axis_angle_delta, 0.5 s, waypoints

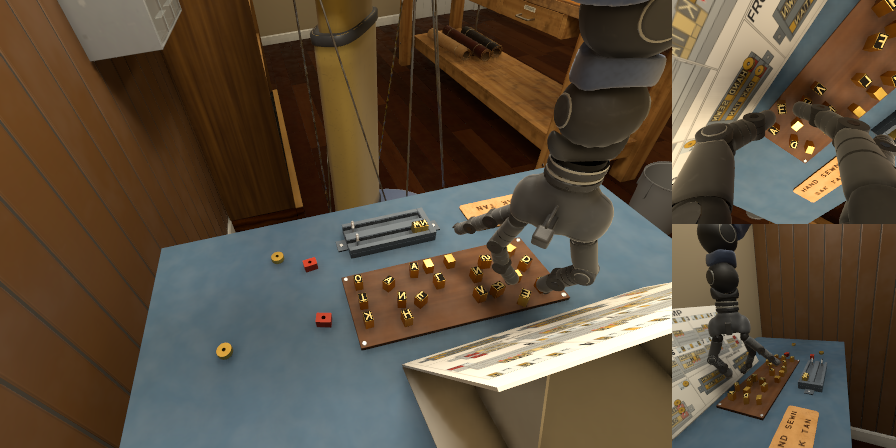R 451 -759 75, 0 0 -100, -94 33 0, 73, tips 0 -22 177, 15 21 178, -15 125 157. Base. Camera 354 -1179 528, -34 65 -68, 92 38 -10

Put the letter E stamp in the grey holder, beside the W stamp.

position: -0.5 0.3 -0.1; rotation: 0.00 0.00 1.00 55.7; gripper: 7.3; thumb: 0.0 0.0 0.0; index: 0.0 0.0 0.0; middle: 0.0 0.1 -0.1
base: 0.0 0.0 0.0
